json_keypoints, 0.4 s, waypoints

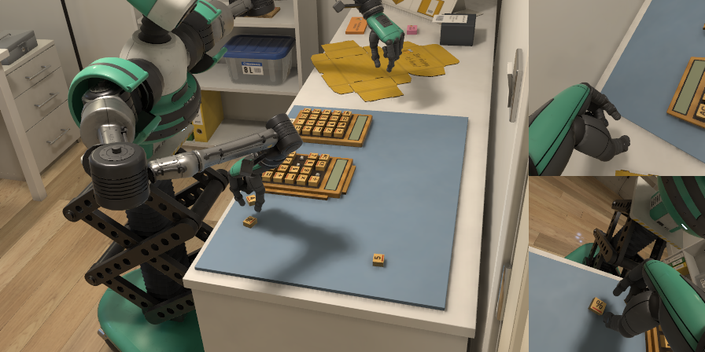R 359 -199 61, 2 1 -100, -95 32 -1, 16, tips 15 25 124, 15 69 126, 7 43 74, -10 40 66, -22 39 59. L 556 383 145, -1 0 -100, -82 57 1, 15, tips 15 -26 124, 15 -68 126, 6 -43 74, -10 -41 65, -21 -39 60. Base. Camera 803 -1206 844, -31 78 -55, 95 31 -9
{"right": {"points": [357.4, -200.3, 180.9, 376.2, -205.0, 61.2, 342.1, -193.5, 60.7], "thumb": [14.9, 24.9, 124.4], "index": [14.9, 68.5, 125.9], "middle": [6.5, 43.3, 73.8], "ring": [-9.6, 40.3, 65.6], "little": [-21.7, 39.1, 59.2]}, "left": {"points": [557.8, 383.0, 264.9, 541.9, 393.5, 145.1, 570.6, 373.4, 144.7], "thumb": [14.7, -25.8, 124.4], "index": [15.0, -68.3, 125.6], "middle": [6.1, -43.4, 74.2], "ring": [-9.6, -40.7, 65.5], "little": [-21.2, -38.9, 59.7]}, "base": [0.0, 0.0, 0.000]}

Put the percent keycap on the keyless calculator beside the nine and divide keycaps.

{"right": {"points": [358.3, -206.8, 166.4, 376.3, -212.6, 46.5, 342.5, -200.9, 46.2], "thumb": [15.0, 24.8, 124.4], "index": [14.8, 68.8, 125.7], "middle": [6.5, 43.5, 73.5], "little": [-21.5, 39.2, 59.3]}, "left": {"points": [558.2, 383.4, 264.2, 542.3, 393.8, 144.4, 570.9, 373.8, 144.0], "thumb": [14.8, -25.8, 124.4], "index": [14.7, -68.5, 125.3], "middle": [6.0, -43.5, 74.3], "ring": [-9.6, -40.8, 65.0], "little": [-21.0, -39.3, 59.6]}, "base": [0.1, 0.0, 0.000]}
